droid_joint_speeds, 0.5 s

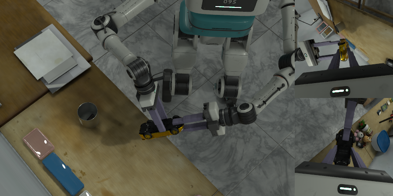R joints 70 52 -52 94 -97 80 -53, 586 -234 238, 39 37 -84, 92 -9 39, 56. L joints 72 5 -66 54 116 -51 5, 593 -178 235, 6 -92 -39, 39 38 -84, 28. Torso joints 316. Camera 1215 -263 1732, -44 -2 -90, -5 100 0

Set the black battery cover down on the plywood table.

[0.03, -0.01, 0.01, 0.02, 0.01, 0.03, 0.04, 0.64, 0.00, 0.00, 0.00, 0.00, 0.00, 0.00, 0.00, 1.00, 0.000]
